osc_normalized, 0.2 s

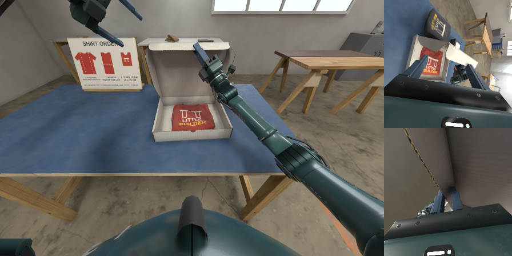R 669 -17 321, 52 57 64, 75 5 -66, 16. L 612 199 385, 61 -50 -62, 5 -75 65, 93. Base. Head 0 42. Camera 113 0 423, 74 0 -67, 0 -100 0

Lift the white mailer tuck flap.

[0.022, 0.003, -0.021, 0.000, 0.000, 0.000, 0.79, 0.000, 0.000, 0.000, 0.000, 0.000, 0.000, -0.68, 0.000, 0.000, 0.000, 0.000, 0.000]
